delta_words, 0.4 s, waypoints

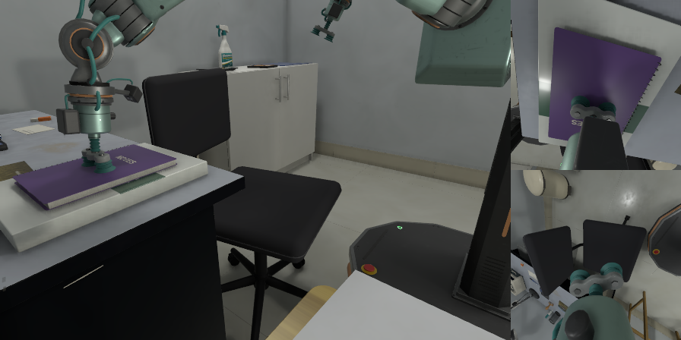R 215 -24 1073, -43 90 5, 89 43 -11, 40. L -273 178 475, -9 99 -11, -77 0 64, 0. Camera 926, -1 37 93, 100 3 0

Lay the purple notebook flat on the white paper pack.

R left 1 L right 0 tipaway 0 open 40
